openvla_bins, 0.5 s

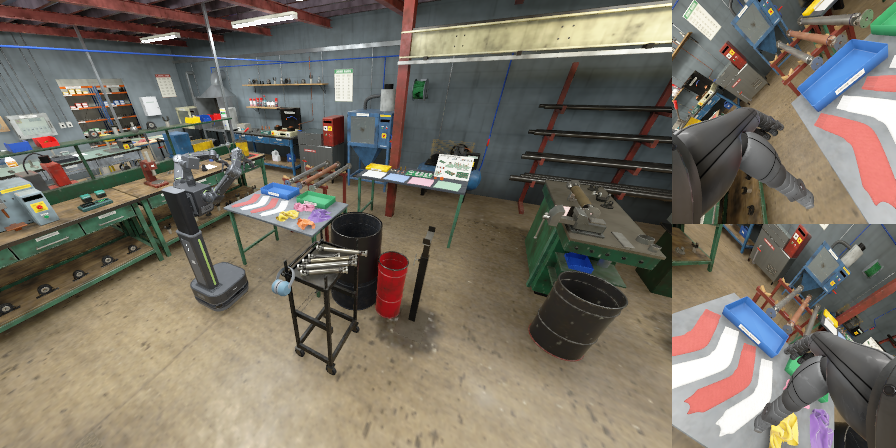R -817 -516 2277, 2 86 51, 46 -46 76, 81, tips 13 -10 103, 18 89 104, 3 90 105, -11 90 102, -24 88 86. L -1128 -558 2520, 2 86 51, -46 46 -76, 81, tips 13 10 103, 18 -89 104, 3 -90 105, -11 -90 102, -24 -88 86. Base. Camera 1990, -2 -86 -51

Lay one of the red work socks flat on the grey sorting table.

126 128 128 128 128 127 255 128 128 128 128 128 128 128 128 128 128 128 128 128 128 128 126 128 128 128 128 127 255 128 128 128 128 128 128 128 128 128 128 128 128 128 128 128 150 106 140
